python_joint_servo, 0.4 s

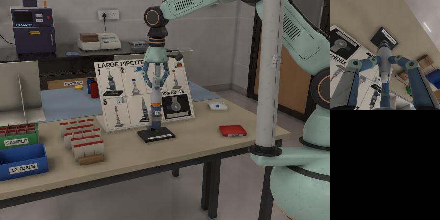R joints -59 34 74 -9 67 -62, 297 501 216, 0 1 -100, -56 83 0, 23, tips 0 -19 146, 15 9 146, -18 12 146. Torso joints 220. Base. Camera -902 532 555, 94 -5 -35, -5 -100 1
arm.servo_j([-1.031, 0.592, 1.291, -0.161, 1.164, -1.080])
arm.gripper.move(0.023)
arm.move_thumb(0.000, -0.019, 0.146)
arm.move_index(0.015, 0.009, 0.146)
arm.move_middle(-0.018, 0.012, 0.146)
torso.move(0.220)
base.move(0.000, 0.000, 0.000)

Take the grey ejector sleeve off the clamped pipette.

arm.servo_j([-1.051, 0.547, 1.147, -0.153, 1.355, -1.092])
arm.gripper.move(0.008)
arm.move_thumb(0.000, 0.002, 0.135)
arm.move_index(-0.011, -0.005, 0.129)
arm.move_middle(0.009, -0.005, 0.128)
